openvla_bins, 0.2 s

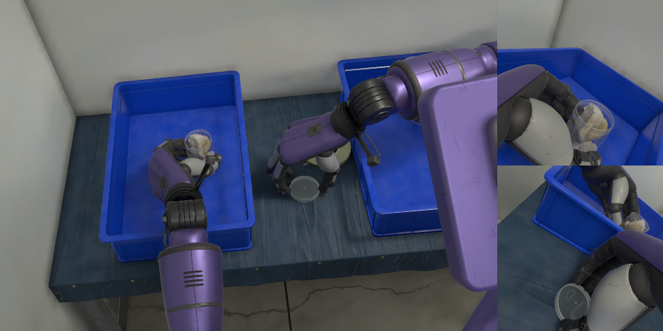R 152 55 1520, 6 62 78, -100 -2 9, 74, tips 27 29 218, 37 130 219, 7 130 220, -22 124 213, -49 128 191. L -136 -33 1554, 44 -26 86, 87 35 -34, 67, tips 27 -33 218, 37 -126 219, 7 -127 219, -21 -122 212, -48 -125 191. Camera 2017, -6 -62 -78

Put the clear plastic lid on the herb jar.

125 115 113 128 127 127 90 128 128 128 128 128 128 128 128 128 128 128 128 128 128 128 128 128 128 128 128 128 80 128 128 128 128 128 128 128 128 128 128 128 128 128 128 128
